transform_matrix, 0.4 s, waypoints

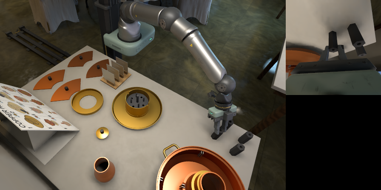R 791 -302 773, 40 -29 -87, 59 81 0, 29. Base. Camera 660 -803 1456, -31 53 -79, 82 57 6
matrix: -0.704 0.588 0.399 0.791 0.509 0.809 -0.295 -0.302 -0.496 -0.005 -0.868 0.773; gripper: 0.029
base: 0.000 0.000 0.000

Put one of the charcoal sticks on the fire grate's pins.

matrix: -0.728 0.547 0.414 0.749 0.473 0.837 -0.276 -0.315 -0.497 -0.006 -0.868 0.811; gripper: 0.019
